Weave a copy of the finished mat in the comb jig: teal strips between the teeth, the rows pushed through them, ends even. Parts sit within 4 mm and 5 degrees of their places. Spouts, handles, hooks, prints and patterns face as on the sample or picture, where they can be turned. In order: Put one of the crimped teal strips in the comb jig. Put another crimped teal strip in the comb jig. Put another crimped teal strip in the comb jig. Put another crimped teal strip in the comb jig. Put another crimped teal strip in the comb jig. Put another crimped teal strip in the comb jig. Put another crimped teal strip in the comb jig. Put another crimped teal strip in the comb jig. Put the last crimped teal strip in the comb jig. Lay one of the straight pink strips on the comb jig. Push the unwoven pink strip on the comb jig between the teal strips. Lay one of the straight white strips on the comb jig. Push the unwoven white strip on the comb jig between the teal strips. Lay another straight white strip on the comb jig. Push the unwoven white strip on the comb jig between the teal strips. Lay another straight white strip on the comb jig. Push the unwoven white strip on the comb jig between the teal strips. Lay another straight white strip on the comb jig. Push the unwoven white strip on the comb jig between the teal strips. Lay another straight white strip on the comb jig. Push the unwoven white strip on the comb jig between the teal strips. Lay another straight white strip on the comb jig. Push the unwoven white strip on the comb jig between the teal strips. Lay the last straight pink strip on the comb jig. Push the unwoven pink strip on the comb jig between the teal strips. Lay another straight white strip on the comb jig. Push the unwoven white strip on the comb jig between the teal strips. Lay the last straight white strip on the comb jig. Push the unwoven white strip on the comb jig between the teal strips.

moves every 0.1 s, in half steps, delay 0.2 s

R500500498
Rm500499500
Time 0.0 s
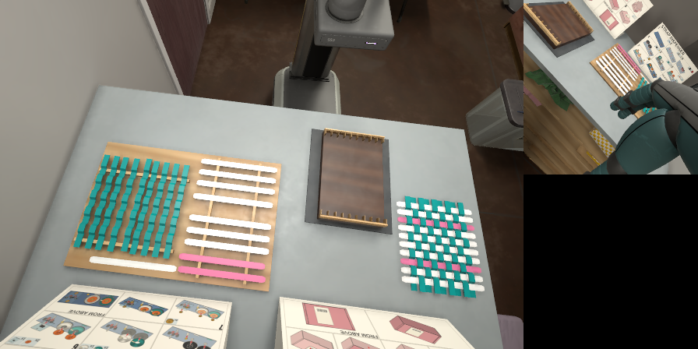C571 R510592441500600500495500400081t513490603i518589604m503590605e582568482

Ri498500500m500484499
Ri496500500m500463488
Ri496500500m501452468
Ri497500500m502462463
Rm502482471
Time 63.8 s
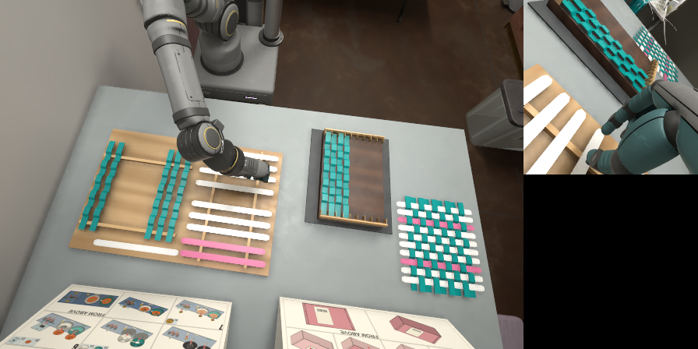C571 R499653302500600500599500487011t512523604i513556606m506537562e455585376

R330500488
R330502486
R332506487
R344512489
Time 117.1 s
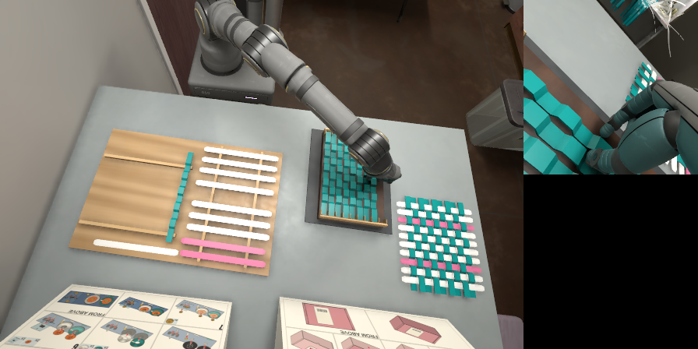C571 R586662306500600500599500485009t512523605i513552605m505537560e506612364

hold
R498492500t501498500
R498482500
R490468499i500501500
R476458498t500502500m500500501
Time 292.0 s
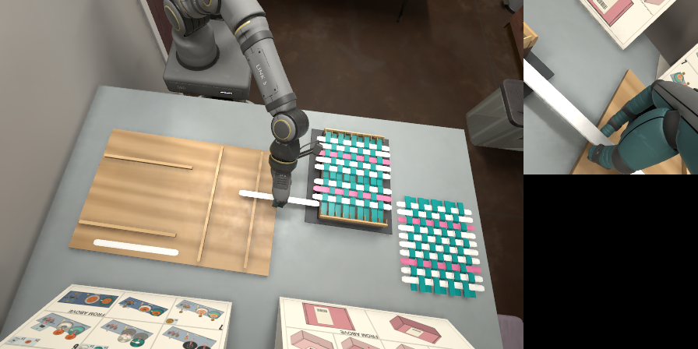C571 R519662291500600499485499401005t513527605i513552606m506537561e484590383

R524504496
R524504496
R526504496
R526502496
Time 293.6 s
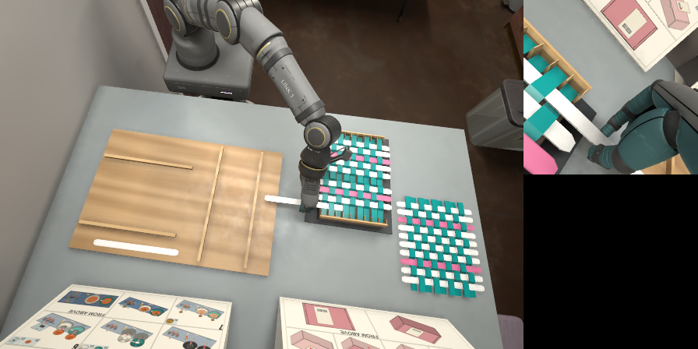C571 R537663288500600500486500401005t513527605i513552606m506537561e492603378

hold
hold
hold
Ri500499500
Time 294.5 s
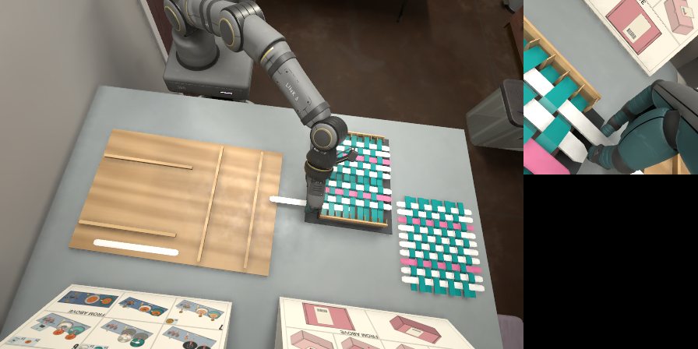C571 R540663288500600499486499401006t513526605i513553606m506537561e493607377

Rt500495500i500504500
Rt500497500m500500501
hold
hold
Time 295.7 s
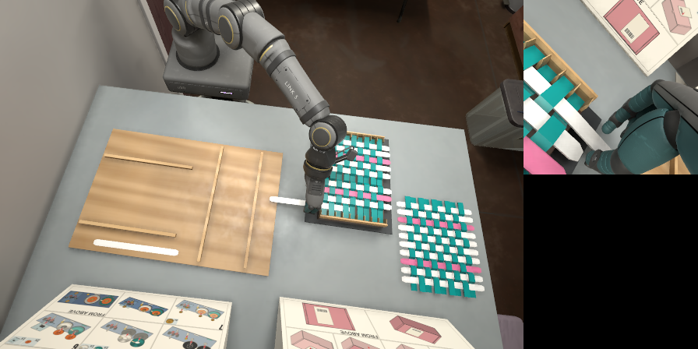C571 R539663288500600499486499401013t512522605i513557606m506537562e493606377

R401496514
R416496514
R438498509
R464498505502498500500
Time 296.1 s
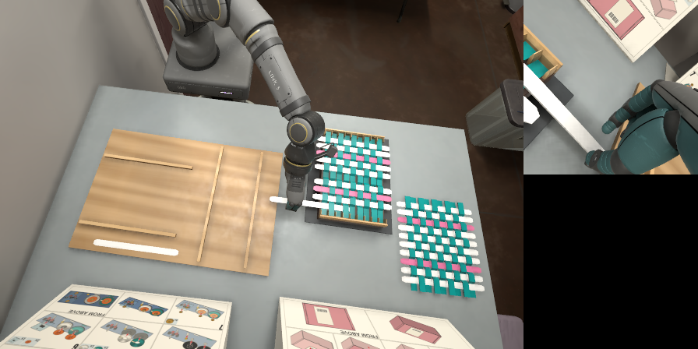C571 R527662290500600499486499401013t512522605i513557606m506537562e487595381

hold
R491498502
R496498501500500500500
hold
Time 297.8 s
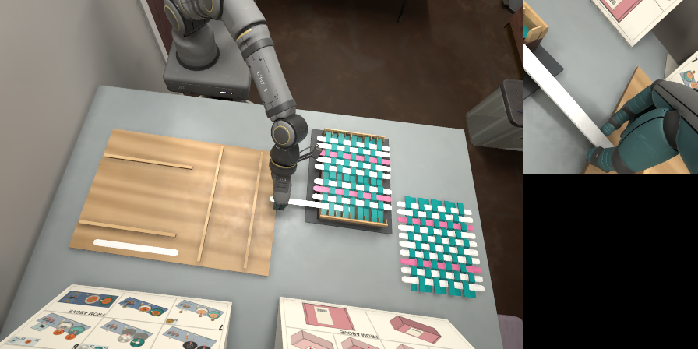C571 R520666291500600500487500401007t512526605i513553606m506537562e485592382

hold
R498498500m499500499
R497492497500498500500
R497486497
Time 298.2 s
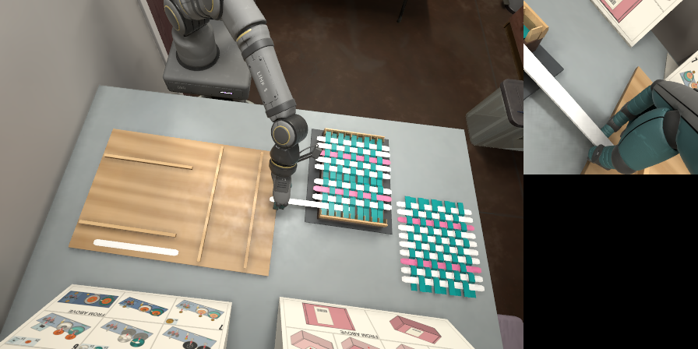C571 R520666291500600500487500401005t512527605i513551606m506537562e485592382

R495482495500496500500
R495480495500496500500
hold
hold
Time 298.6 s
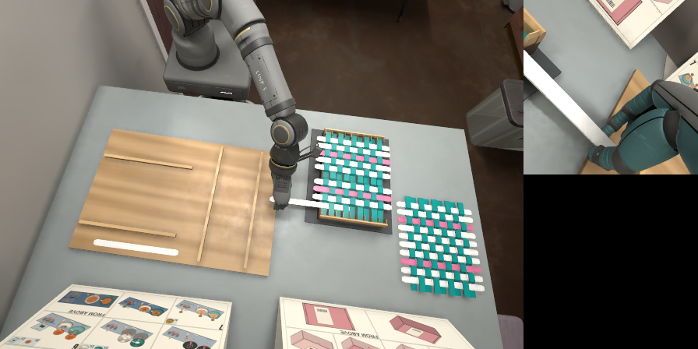C571 R520665290500600500488500401005t512527605i513551606m505537561e484592382

hold
hold
R508498500
R521500499500498500500
R538500497
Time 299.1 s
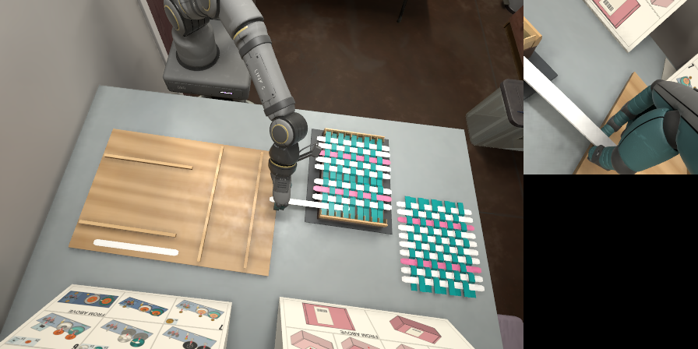C571 R519663290500600500489500401005t512527604i513551606m505537561e484591382

R553500495
R562500493500498500500
R566500492
R566500492
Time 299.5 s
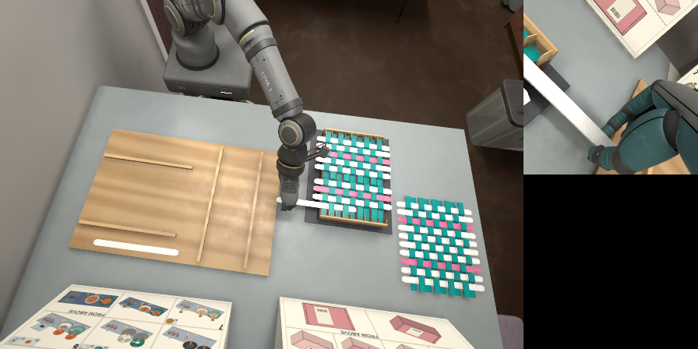C571 R525663289500600500490500401005t512527604i513551606m505537561e485594381

R564498491500498500500
R553498493
R538498495
R523500498
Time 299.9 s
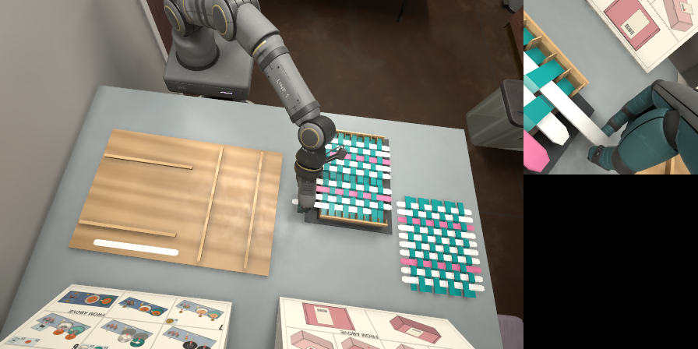C571 R536663288500600500490500400005t512527604i513551606m505537561e490601378

hold
hold
hold
hold
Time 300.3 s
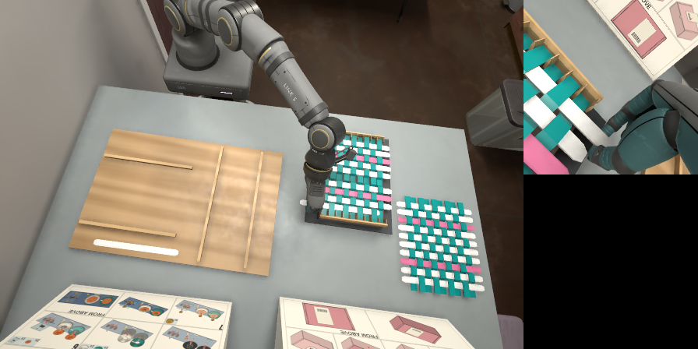C571 R540664288500600500491500400005t512527604i513551606m505537561e492607376

Rt501502500
Rt500501500i500499500
Rt500499500i500501500
Rt500499500i500502500
Rt500498500i500502500
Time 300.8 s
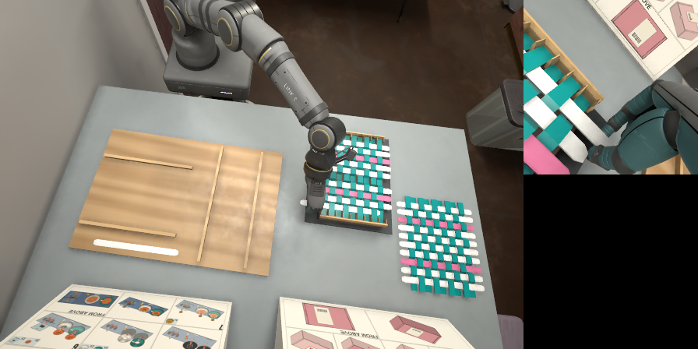C571 R540664288500600500491500400006t513526605i513551606m505537561e492607376

Rt500497500i500503500
Rt500495500i500505500
Rt500496500m500500501
Rt500498500
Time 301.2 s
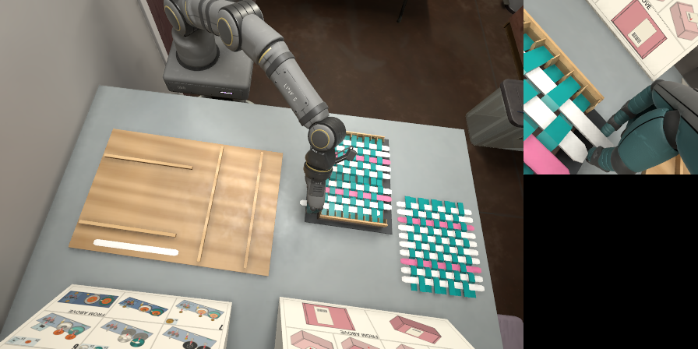C571 R540664288500600500491500400008t513524605i513553606m505537561e492607376

hold
R496498501
R481500501500498500500
R466500506499496498500
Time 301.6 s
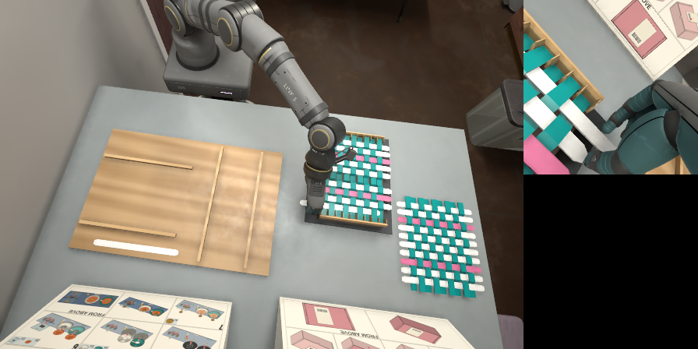C571 R540664288500600500491500400014t512521605i513557606m505537562e492607376

R450502510
R444504519
R452504527500498500500
R467502533
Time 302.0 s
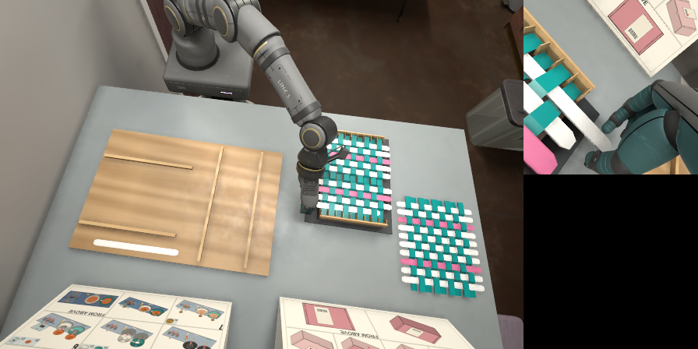C571 R535664289501600499492499400014t512521605i513557606m505537562e490602378

R489500528
R506498518
R521498507
R531498502
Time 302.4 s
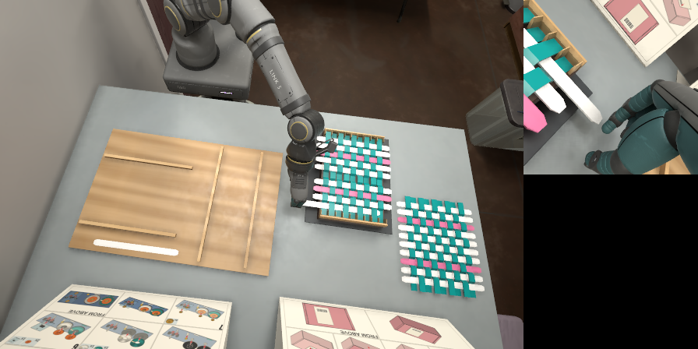C571 R531664293501600499493499400014t512521605i513557606m505537562e488594382

R538498497
R541496494
R536498495
R530498495
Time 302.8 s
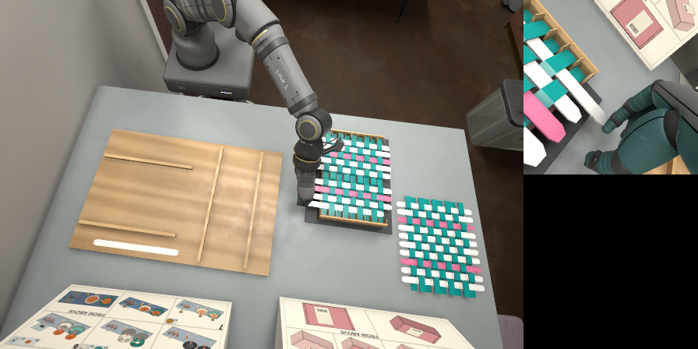C571 R535664293500600500493500400014t512521605i513557606m505537562e490596382

hold
R509498498
hold
hold
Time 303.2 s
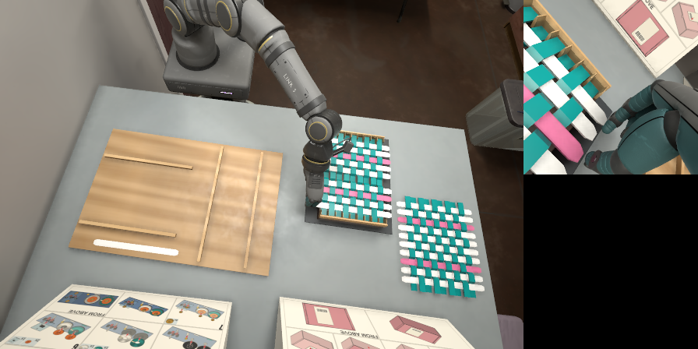C571 R540664293500600500493500400014t512521605i513557606m505537562e492600380

hold
R494494500
R489488501
R485472502
R483460502
R485458502
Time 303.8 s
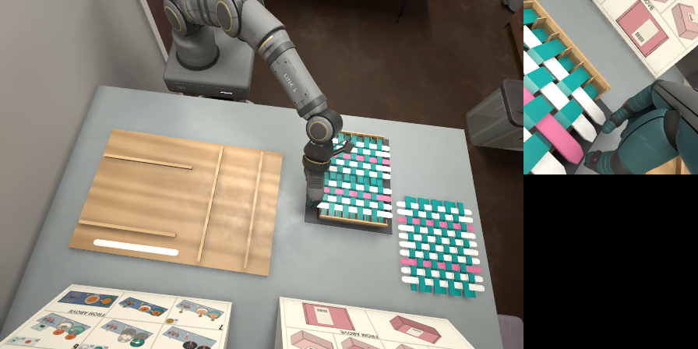C571 R540664293500600500493500400014t512521605i513557606m505537562e492600380

R487466501
R492478500
hold
hold
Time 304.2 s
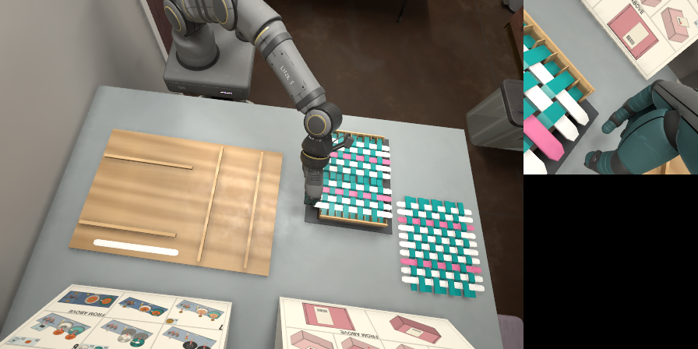C571 R538658293500600499493499400014t512521605i513557606m505537562e490597381

R498496500
hold
hold
hold
Rt500497501i499505501
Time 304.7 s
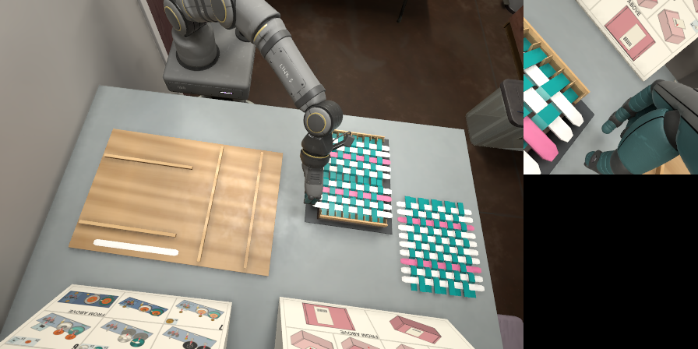C571 R538657293500600499493500400014t512521605i513557606m505537562e490596381

Rt500487501i499515501
Rt500477500i499525500
Rt500473498i500526497
Rt501479497i501518497
hold
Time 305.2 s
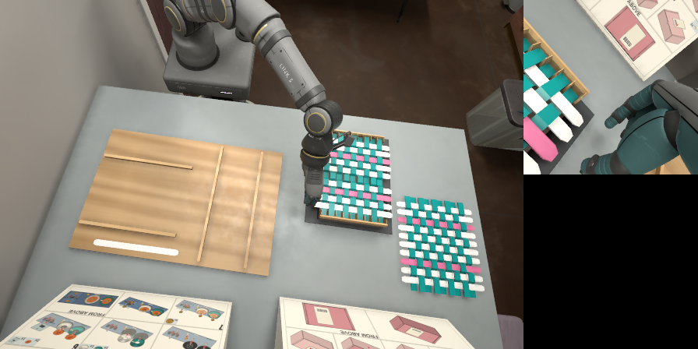C571 R538657293500600500493500400025t512515606i512566607m505537562e490597381

hold
hold
Rt500499500
hold
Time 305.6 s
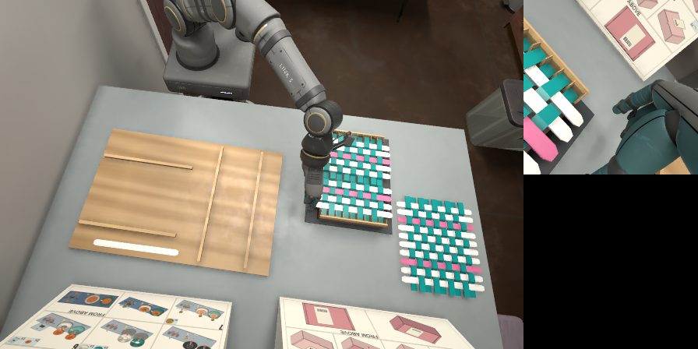C571 R538657293500600500493500400060t513490603i513588604m505537562e490597381

hold
R490492498t500508501i500497501
R477486494t500511498i500492500
R448480487t500515492i500489496
R417480477500502500500t500513487i500488491
R385484467t500511489i500488487
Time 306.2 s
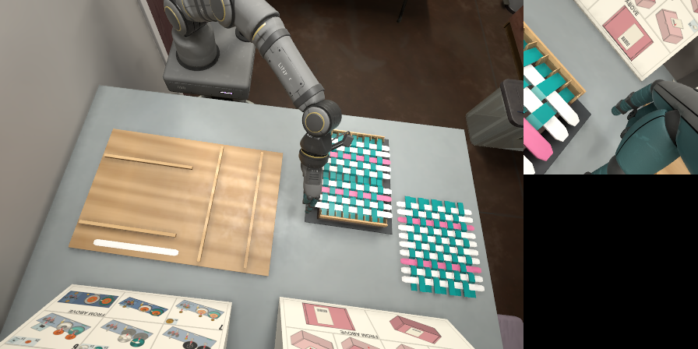C571 R537656293500600500493500400053t513496604i513585605m505537562e489596381

R357490460t500511493i500490490
R340494456500502500500t500510497i500490495
R332496454i501491499
R330498453500504500500i500495499
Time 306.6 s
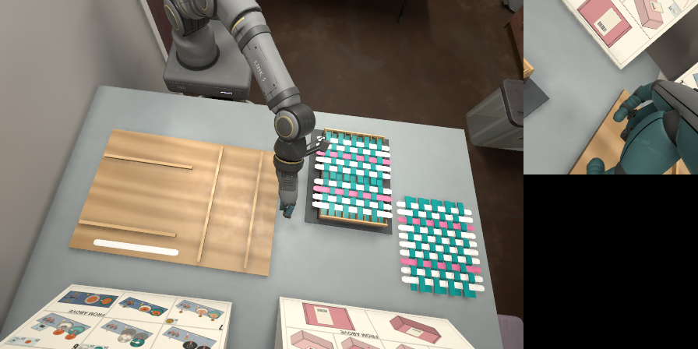C571 R522653288500600499492499400030t513511592i513569593m505537562e482590381

R329498451i501495500
R329500451i500495500
R328500453500502500500
R328500453t500502500
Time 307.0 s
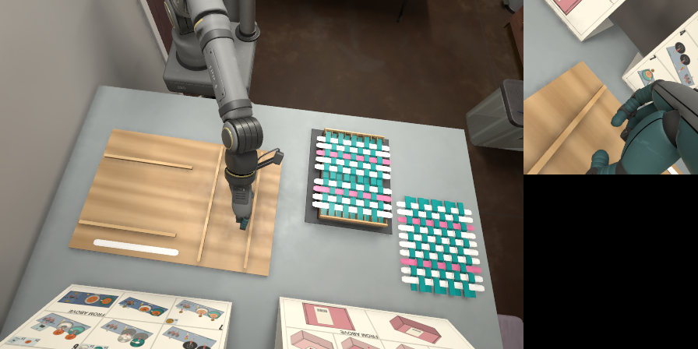C571 R493653279500600499491499400018t513518591i514560592m505537562e471586379

R330500453500502500500t501504500
R330500453t500502500i500497499m500500499
R331500451500504500500i500500499m500499500
R330506453i500499499
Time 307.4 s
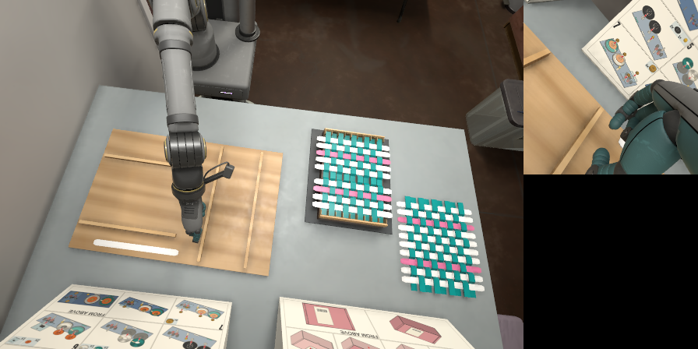C571 R467653272500600500490500400014t514521591i514557592m505537562e460587375

R334514454t501501500i500501500m500500501
R352528458500502500500
R376538467
R415544477
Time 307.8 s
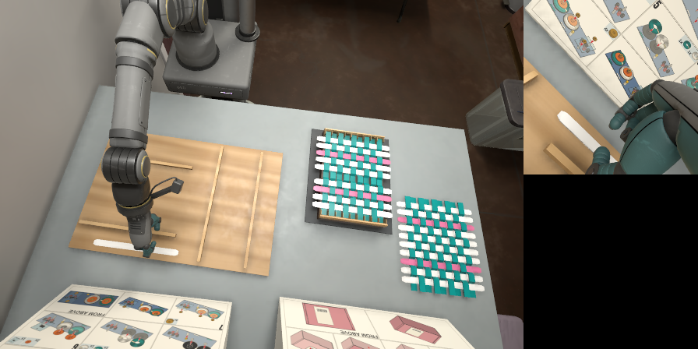C571 R442654264500600500489500401013t514521591i514556591m505536562e448594368

R452540488
R479528495
hold
hold
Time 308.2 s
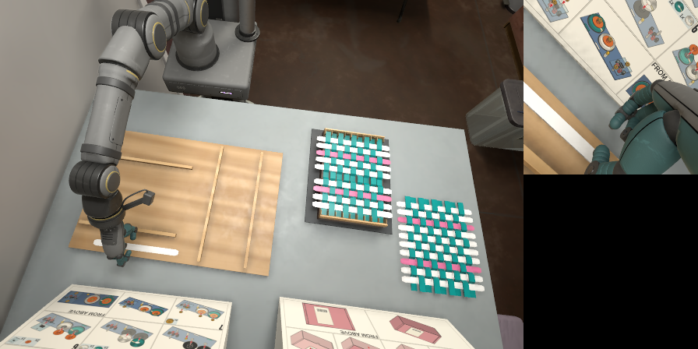C571 R428661260500600500488500401012t515522591i514557591m505537563e440604363

hold
hold
hold
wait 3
R500498500
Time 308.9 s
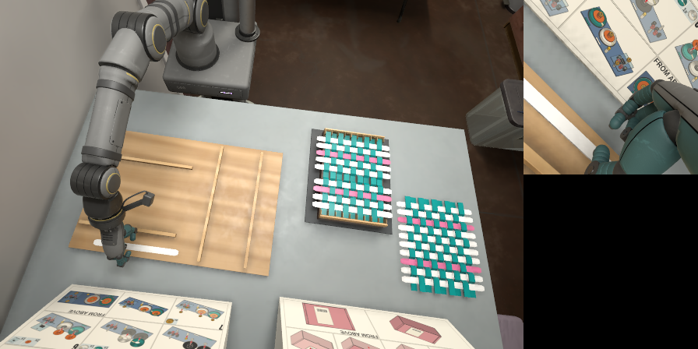C571 R428662260500600500488500401012t515522591i514557591m505537563e440605363

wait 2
R498510500
R496524499
R493540496
R493548496
R493544496
R496536499
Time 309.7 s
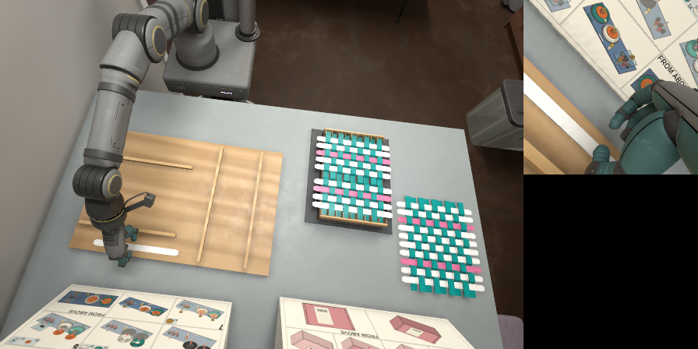C571 R428665260500600500488500401012t515522591i514557591m505537563e440606363

hold
R500510502
hold
Rt500502500i500497500
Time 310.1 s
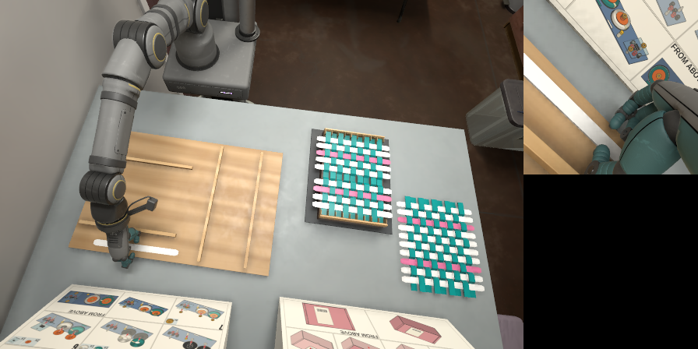C571 R427670259500600500488500401012t515522590i514557591m505537563e439608362

Rt500504500i500495500
hold
R500502500i501496501
Rt500502500i501496501
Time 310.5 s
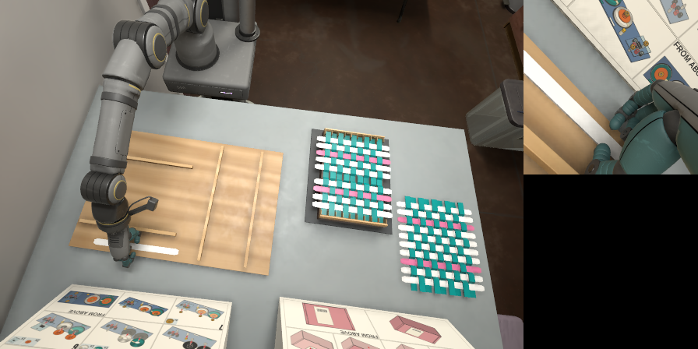C571 R427671259500600500488500401009t515524590i515555591m505537563e439608362

Ri501496500
Rt500502500i500495500
Rt500499499i500499499m500500499
Rt500501499i500498499m500500497
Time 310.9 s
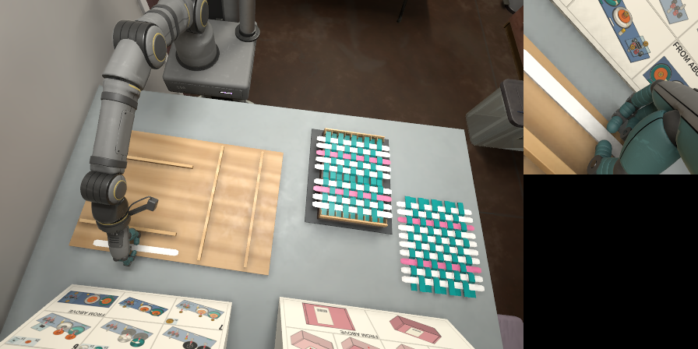C571 R427671259500600500488500401004t515527591i516551592m505537563e439608362

R500496502
R500484500t500503499i500497499m500500497
R500466500m500500497
R500450500
R500446502m500500497
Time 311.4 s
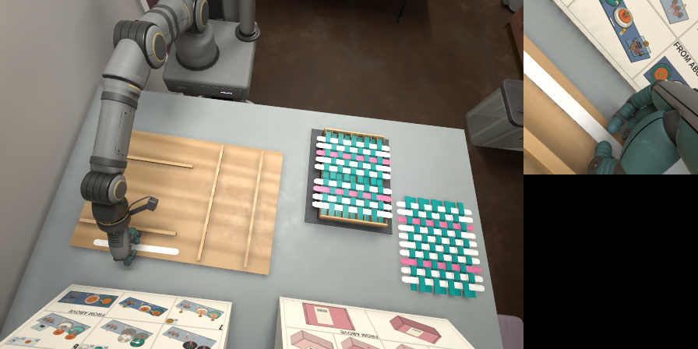C571 R427671259500600500488500401005t515526590i515550591m505537560e439608362

R500452502
hold
R498482500
hold
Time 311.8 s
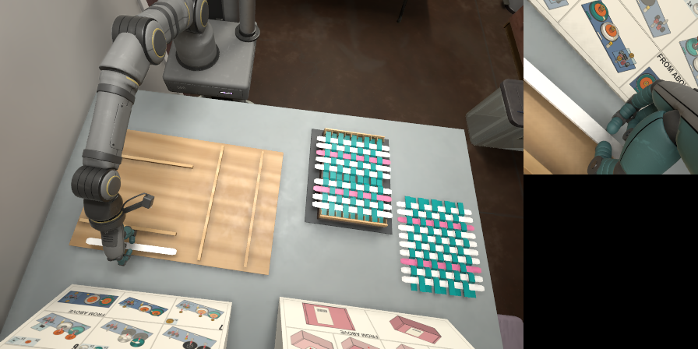C571 R427664259500600500488500401005t515526590i515550591m505537556e439606363

hold
hold
R500500500
R500498500
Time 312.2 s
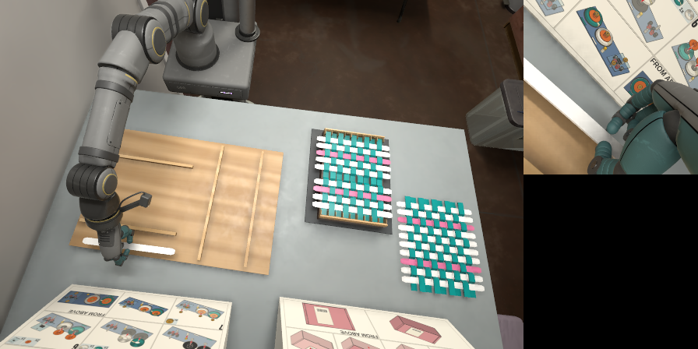C571 R427661259500600500488500401005t515526590i515550591m505537556e439606363

R503490503
R509478506500502500500
R531464518
R558456533
R592460552500500498500
R621468568501500496500
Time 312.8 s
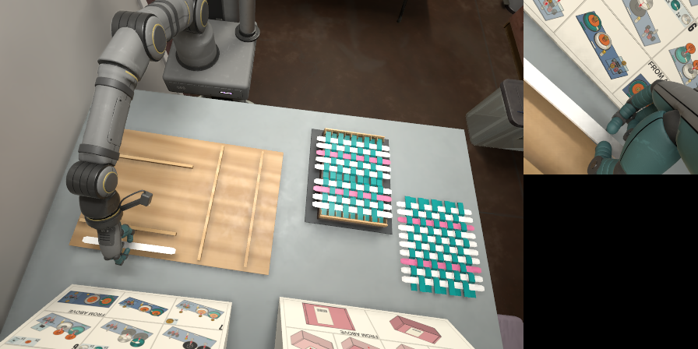C571 R428659260500600500487500401005t515526590i515550591m505537556e440604364

R640480576
R646488582501500496500
R650494583501500496500
R650498585501500496500
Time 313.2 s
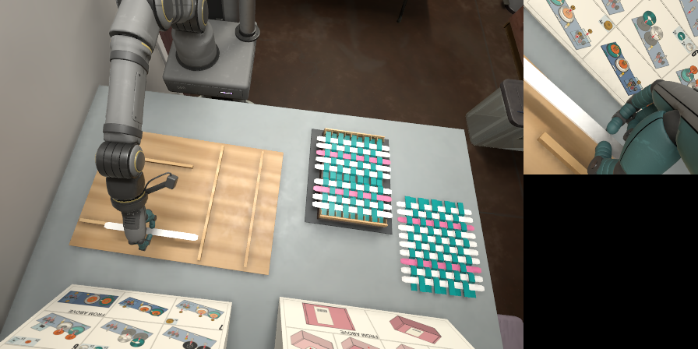C571 R444654269501600500487500401005t514526590i515550591m505537556e448590372

R650500585501500494500
R650500585
R648500583
R650500583501502496500e545478549
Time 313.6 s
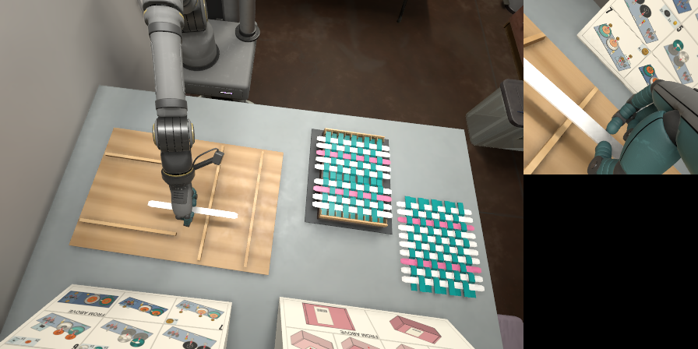C571 R468653282503600500487500401005t514526590i515550591m505537556e459581382

R650500583501502496500e543484544
R650502583
R648510583501500496500
R643520579501500496500
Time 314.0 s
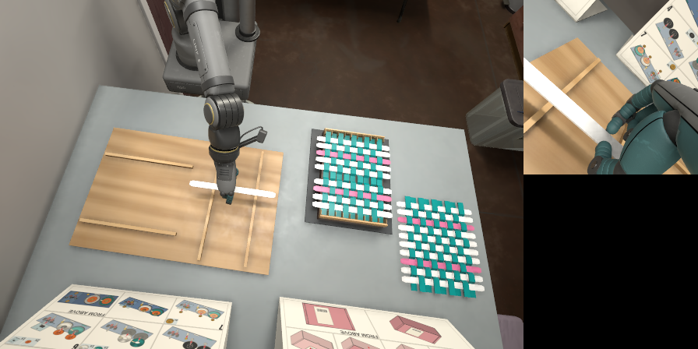C571 R491653295505600500487501401005t514526590i515550591m505537556e466577391

R623538568501500496500
R597552556501500496500
R563554535
R534548519
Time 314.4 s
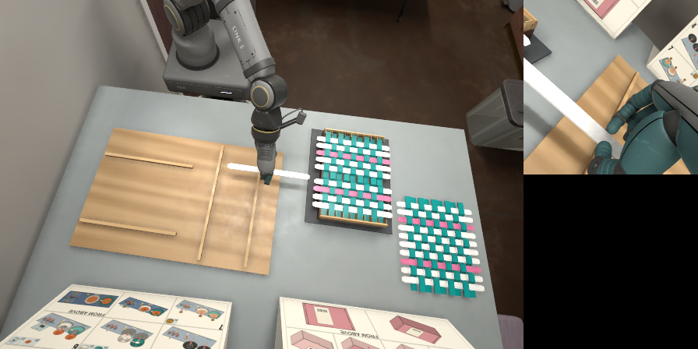C571 R513656308507600500487501401005t514526590i515550591m505537556e474577395

R513530507
hold
hold
R498502500
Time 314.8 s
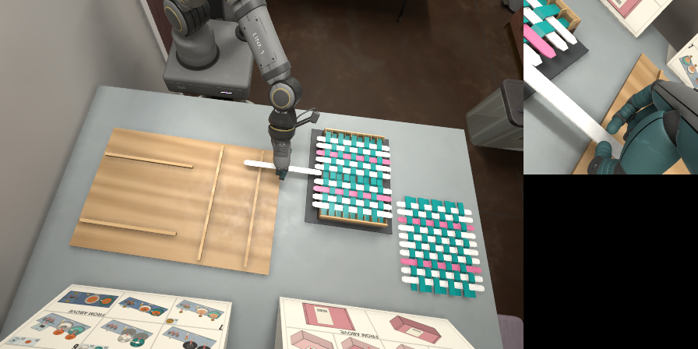C571 R522664312508600501487502401005t514526590i515550591m505537556e479579395

hold
R498500500
hold
hold
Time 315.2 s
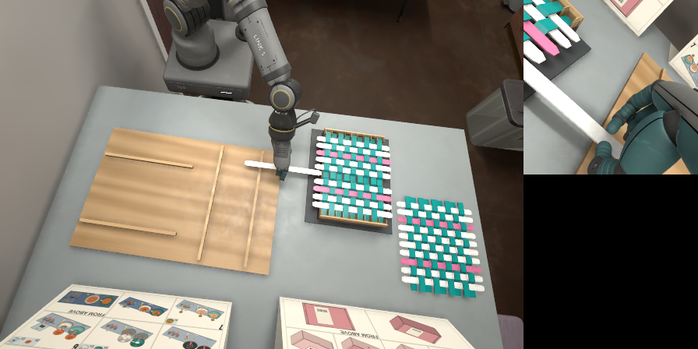C571 R522665313508600501487502401005t514526590i515550591m505537556e479579395

hold
R496498499
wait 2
R502502499
R509504496
R516506496
R520504495
R522504495
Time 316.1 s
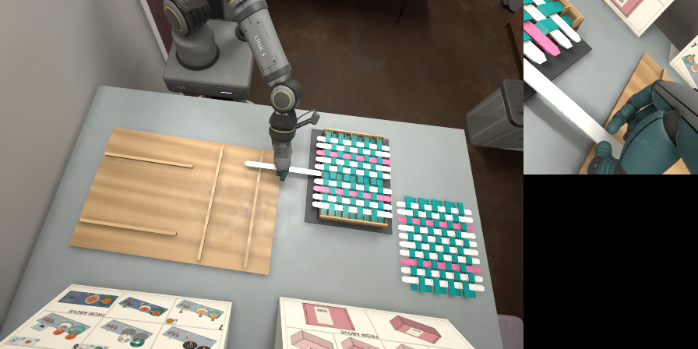C571 R523665312508600501487502401005t514526590i515550591m505537556e479580394

R524504496
R524504496
R524500496
R524496496
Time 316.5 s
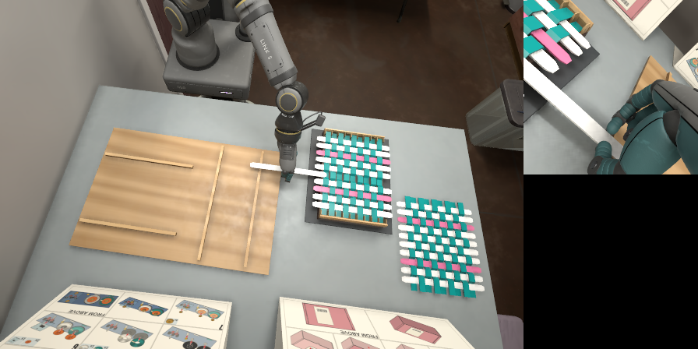C571 R526666312508600501487502401005t514526590i515550591m505537556e481581393

R524496496
R526496496
R526496496
R526498496
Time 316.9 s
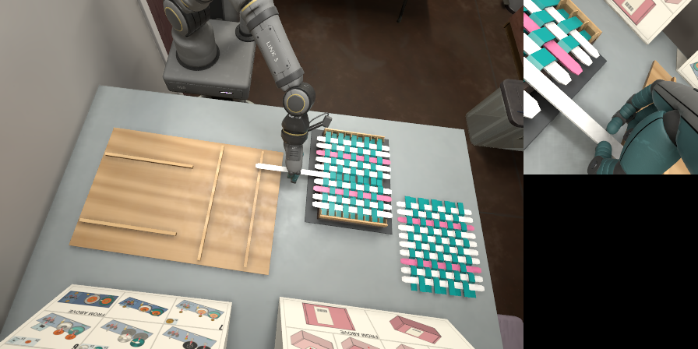C571 R530666311508600501487502401005t514526590i515550591m505537556e483583392

R526498496
R528500497
R530500495
R533500494
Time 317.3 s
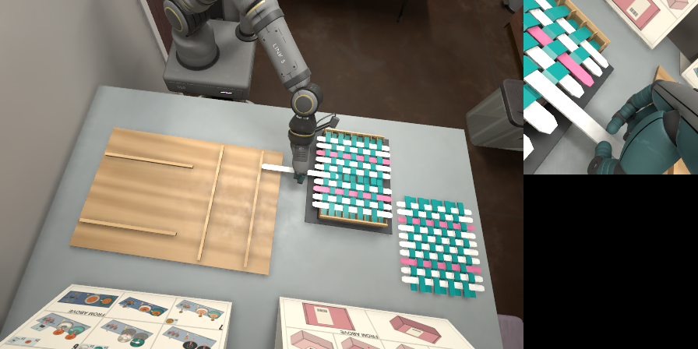C571 R535665311508600501487502401005t514526590i515550591m505537556e485585391

R530500495
R522500495
hold
hold
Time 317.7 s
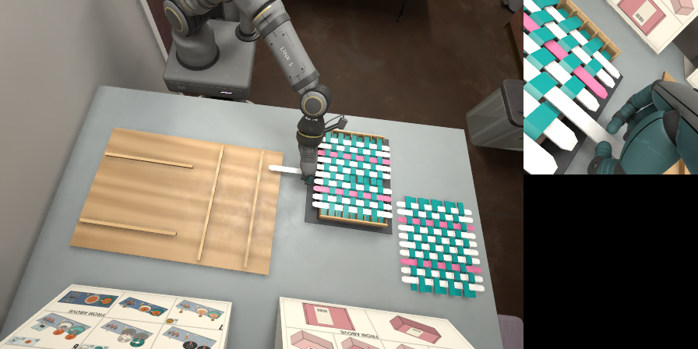C571 R539666310508600501487502401005t514526590i515550591m505537556e488588390

R500498500
hold
hold
Rt500502499i500499500
